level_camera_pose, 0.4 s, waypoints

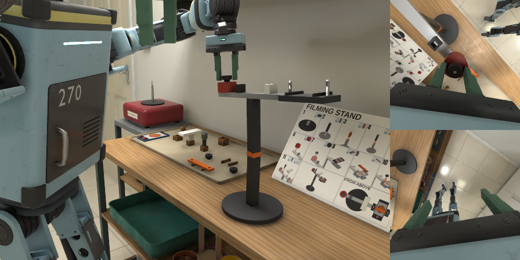R -58 3 567, 0 100 0, -22 0 -98, 110. L 97 121 1018, 6 99 -11, -92 9 39, 39. Base. Camera 498, 0 27 96, 100 0 0
R485501392500600500478500402110 L524530505506599489408509539039 B500500500

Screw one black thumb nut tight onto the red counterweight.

R485501392500600500478500403110 L524530505506599490412500453039
